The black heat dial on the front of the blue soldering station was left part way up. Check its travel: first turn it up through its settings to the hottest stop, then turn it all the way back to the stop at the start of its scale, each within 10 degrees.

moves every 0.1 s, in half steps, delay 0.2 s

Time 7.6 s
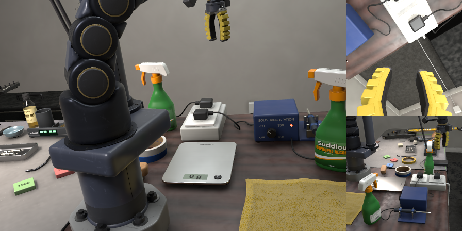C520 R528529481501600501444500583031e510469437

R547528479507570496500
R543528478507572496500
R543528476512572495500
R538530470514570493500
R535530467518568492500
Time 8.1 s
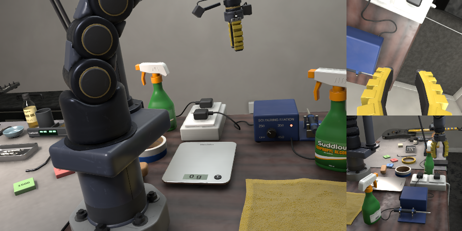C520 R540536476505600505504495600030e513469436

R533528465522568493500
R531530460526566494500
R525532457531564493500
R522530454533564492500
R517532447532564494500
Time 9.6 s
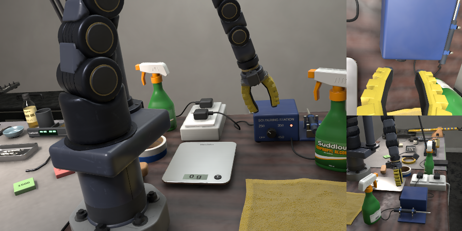C520 R544564429530595511594472478030e514470420

hold
R498500500
hold
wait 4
R503508503498500501500
R505516503496502501500
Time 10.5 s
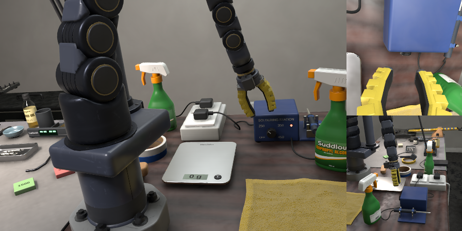C520 R542565428531594510593471477030e515471418

R509522506495502497500
R510530509494502492500
R511540507491502485500e485546544
R511544505489502479500
R511542505490502475500
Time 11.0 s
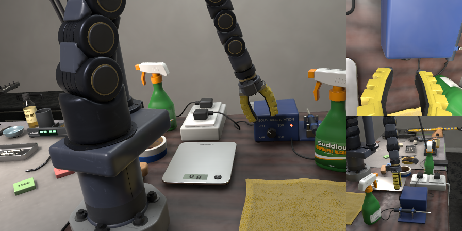C520 R544569429533594506592469477030e514476423

R510536502489502470500
R508526500490500473500e442560543
R508520500493500478500e445554532
R506514500496502483500e462540519
R504510499497500487500e477528511
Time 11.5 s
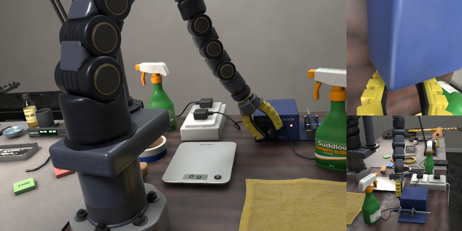C520 R546580430554584496582447480030e504492436

hold
hold
hold
R500500500500500500480
hold
R502500500
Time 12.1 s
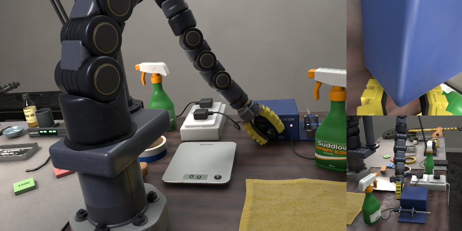C520 R547582430561579494577439481030e498498439

hold
R502502500
hold
hold
R502502500500500500490
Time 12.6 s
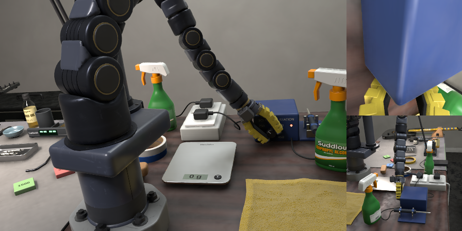C520 R547582430561579494577439481020e498498439

R502502500500500506500
R504500501502500517500
R504500499505502530496
R504500499510502544500
R504500499512502552500
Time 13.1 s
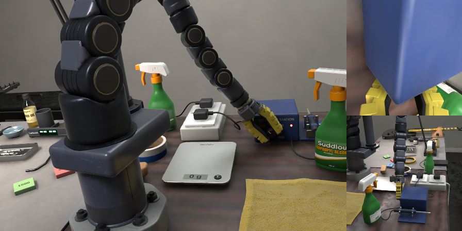C520 R547581430557582494580443481018e500496438

R504500499511500554500
R504500499511500554500
R504502501513500555500
R504502501513500555500
R504502501514500553500
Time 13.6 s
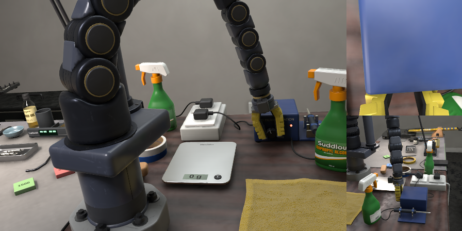C520 R548581430515599503596486477019e523487425

R504504501513502547500
R504504501509502537500
R504502501506502524500
hold
R501502502
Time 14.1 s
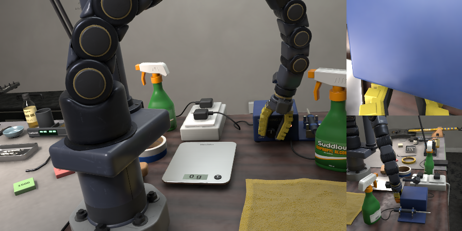C520 R549581429472595514593531478020e543491412

R501502502500500500500
hold
hold
hold
Re490506498
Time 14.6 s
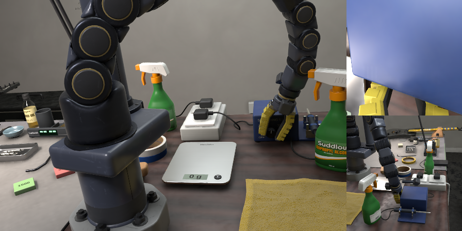C520 R549581429468593516591535478020e545493411

hold
Re491508496
hold
R501500502500502500514e492508492
hold
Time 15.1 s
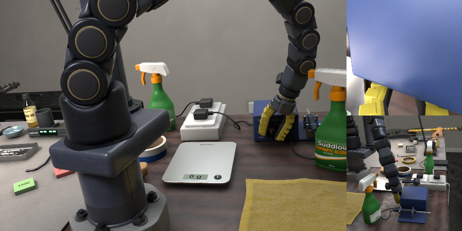C520 R549582429468593515591535478020e543494410

R500500500500502500500
hold
R500500502
R498500501500500494500
R498498500497500481500
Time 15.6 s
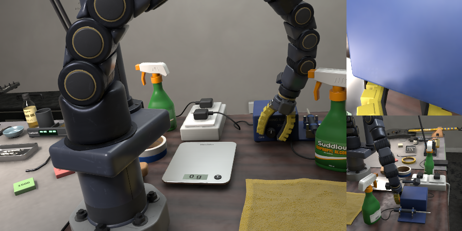C520 R549582429468593516591535477031e542495409

R499498498492500465500
R496498499489500452500
R496498499487500445500e402482570
R496498501485500443500
R493500502485500445500e403508560
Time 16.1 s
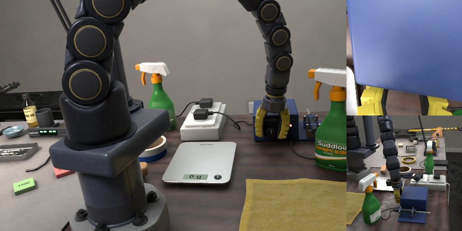C520 R548581429496599510597507476031e529491418

R496502501485500445500e398524555
R496502501486500447500
R494502499486500449500
R496504499488500450500
R498506500487500445500
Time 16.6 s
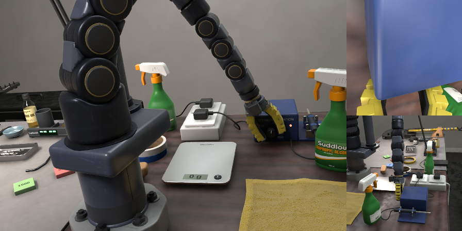C520 R548581430544590497587456478031e502494434

R497506503489500446500e453552532
R497504503490500456500
R499504504493498469500
R500504502496500484500
hold
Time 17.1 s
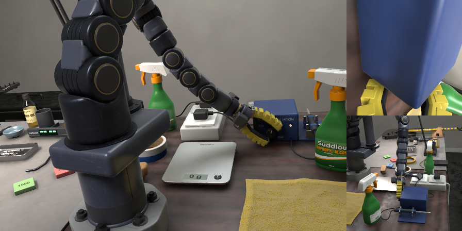C520 R547582430578561488560421485031e484509441

hold
hold
R500500498500500500479
hold
hold
hold
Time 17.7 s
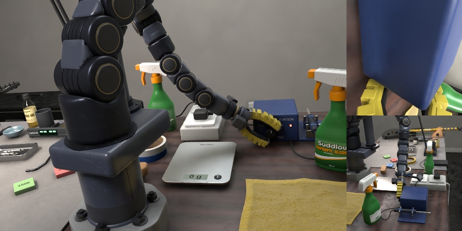C520 R547583430581558487556418486027e484511442

R502500499502500509500
R502500499505500522500
R502498499508500535494
R502498499511502546500
R504498499510502550500
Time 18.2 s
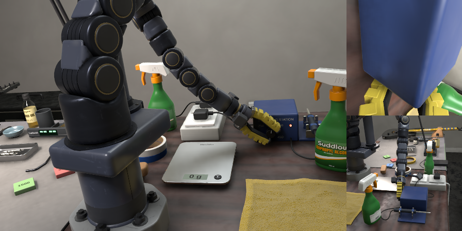C520 R547582430574566489564425484019e484509441

R505498497510502550500
R504498499510502550500e605440475
R504500499512502550500e619442468
R504500499514502551500e605462458
R504500499512500550500
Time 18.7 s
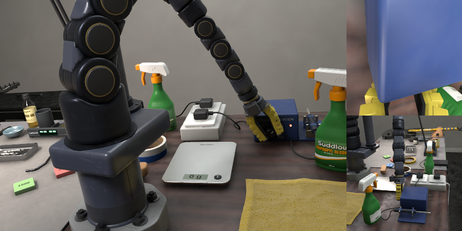C520 R548581430538592497590462478019e500495435

R504500499512500550500
R504500499515500549500
R504502499515502549500
R504502501513502548500
R502502500511500540500
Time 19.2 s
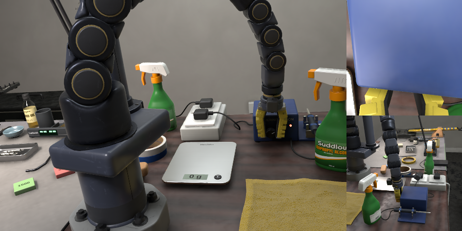C520 R549581429493599510597509476019e525490421

R501502502507500529500
R501502502504502516500
R500502502500502506500
hold
hold
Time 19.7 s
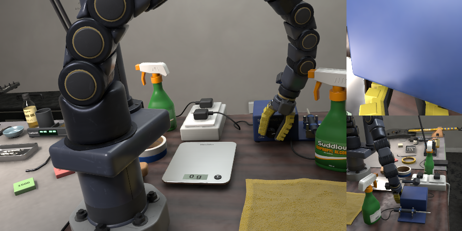C520 R549582429468593516591536477019e542494409

R500502502502500500515
hold
hold
hold
hold
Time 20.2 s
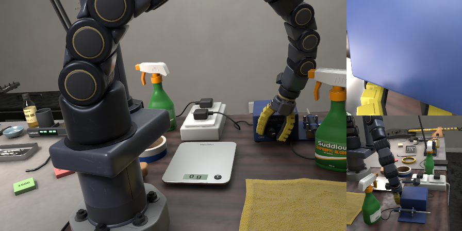C520 R549582430467593517591536478031e542495409

hold
R500498500499500498500
R500498498495500486500
R500498498493500471500
R498498500489500454500
R498494501484500440500
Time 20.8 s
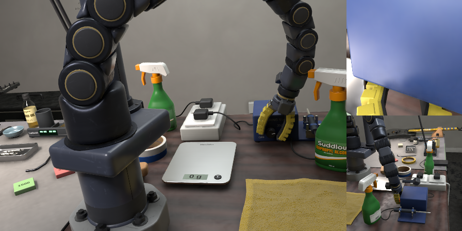C520 R549582429471595515592532477031e540494411

R496496501482500434500
R495498503482500434500
R493502502482500434500
R493502502484500432500e370554552
R492504500484498432500
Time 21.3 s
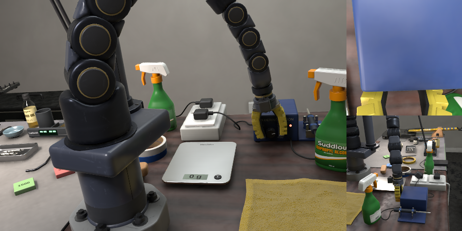C520 R548581429522598501595479476031e512491429

R496506501486498433500
R497508503489498444500
R497508503492498459500
R497506503495500478500
hold
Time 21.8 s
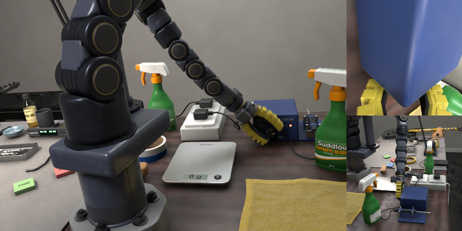C520 R547582430573568489566427483031e486507441

hold
hold
R500500500500500500479
hold
hold
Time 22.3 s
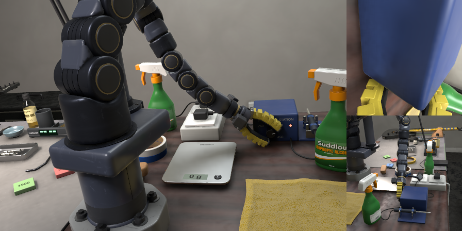C520 R547583430579560488559420485031e485510442

hold
R502500499502500509500
R502498499505500522500
R502498499508502533500
R502498499510502542490
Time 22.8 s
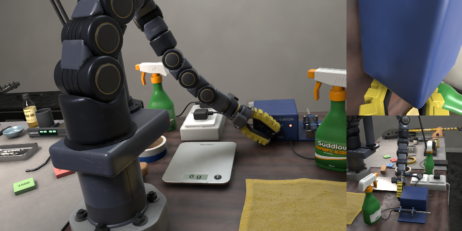C520 R547582430576564489562423484020e485509442

R503498497511502548500
R503498497508502549495e579446474
R505498497510500550500e611438476
R504498499513500548500
R505498497513500547500
